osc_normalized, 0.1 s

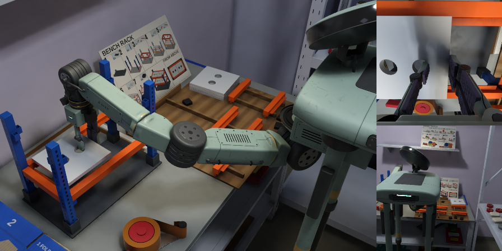R 787 305 185, 0 0 -100, -6 -100 0, 36. Base. Camera -4 942 1043, 42 -65 -63, -83 -56 2

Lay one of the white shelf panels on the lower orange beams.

[0.003, 0.013, -0.021, 0.000, 0.000, 0.000, 0.55, 0.000, 0.000, 0.000]
